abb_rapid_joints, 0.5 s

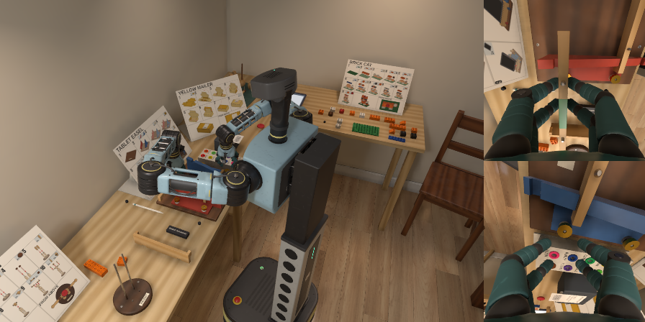R joints 80 44 -101 116 65 -88 48, 416 -179 87, 12 -23 -97, 88 48 0, 37, tips 19 -26 131, 19 27 131, -19 26 131, -19 -26 131. L joints 96 35 -104 98 91 -79 78, 484 119 162, 4 1 -100, -97 -26 -4, 5, tips 20 9 130, 19 -12 131, -19 -12 130, -19 9 130. Torso joints 712. Base. Camera -407 903 1212, 43 -64 -64, -82 -57 1
T_ROB_R: MoveAbsJ [79.9,43.8,-101.2,116.4,64.6,-88.2,47.5], vmax, fine, tool0;
T_ROB_R: g_MoveTo 36.6;
T_ROB_R: Set_thumb [19.1,-26.3,131.0];
T_ROB_R: Set_index [18.6,26.5,130.5];
T_ROB_R: Set_middle [-18.6,25.6,130.6];
T_ROB_R: Set_ring [-18.6,-25.5,130.9];
T_ROB_L: MoveAbsJ [96.0,34.9,-103.6,98.4,91.2,-78.5,78.0], vmax, fine, tool0;
T_ROB_L: g_MoveTo 4.7;
T_ROB_L: Set_thumb [19.5,9.2,129.8];
T_ROB_L: Set_index [18.6,-11.7,130.8];
T_ROB_L: Set_middle [-18.6,-12.0,130.1];
T_ROB_L: Set_ring [-18.6,9.1,130.0];
Set_torso [711.8];
Set_base [0.0,0.0,0.0];

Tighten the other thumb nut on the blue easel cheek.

T_ROB_R: MoveAbsJ [81.4,32.2,-96.2,94.9,73.0,-92.7,55.9], vmax, fine, tool0;
T_ROB_R: g_MoveTo 31.5;
T_ROB_R: Set_thumb [18.9,-25.4,131.6];
T_ROB_R: Set_index [18.6,25.4,131.3];
T_ROB_R: Set_middle [-18.6,25.0,131.4];
T_ROB_R: Set_ring [-18.6,-24.7,131.5];
T_ROB_L: MoveAbsJ [96.0,34.8,-103.6,98.3,91.2,-78.5,77.9], vmax, fine, tool0;
T_ROB_L: g_MoveTo 0.0;
T_ROB_L: Set_thumb [18.8,-18.4,112.2];
T_ROB_L: Set_index [17.6,29.2,98.8];
T_ROB_L: Set_middle [-19.6,27.0,100.1];
T_ROB_L: Set_ring [-19.6,-28.9,99.1];
